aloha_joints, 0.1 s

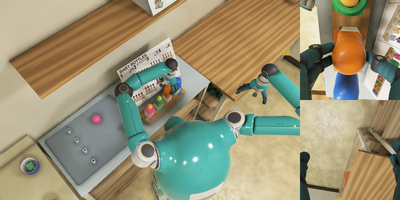R joints 84 146 -58 135 128 -95 -26, 151 -429 282, 0 0 -100, 75 66 0, 126, tips 0 -75 146, 12 74 147, -12 74 147. L joints 103 26 -75 85 -81 89 105, 421 -59 151, -1 -1 -100, 91 42 -2, 46, tips 0 31 144, 12 -32 147, -12 -32 146. Torso joints 487. Base. Camera -305 346 1453, 46 -18 -87, -34 -94 2
[1.790, 0.449, -1.310, 1.483, -1.421, 1.556, 1.833, 0.37, 0.000, 0.031, 0.144, 0.012, -0.032, 0.147, -0.012, -0.032, 0.146, 1.469, 2.544, -1.010, 2.364, 2.234, -1.665, -0.458, 1.00, 0.000, -0.075, 0.146, 0.012, 0.074, 0.147, -0.012, 0.074, 0.147, 0.487, 0.000, 0.000, 0.000]

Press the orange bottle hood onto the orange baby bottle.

[1.787, 0.449, -1.310, 1.480, -1.419, 1.555, 1.830, 0.41, 0.000, 0.034, 0.144, 0.012, -0.036, 0.147, -0.012, -0.036, 0.146, 1.467, 2.542, -1.011, 2.364, 2.233, -1.664, -0.457, 1.00, 0.000, -0.075, 0.146, 0.012, 0.074, 0.147, -0.012, 0.074, 0.147, 0.487, 0.000, 0.000, 0.000]
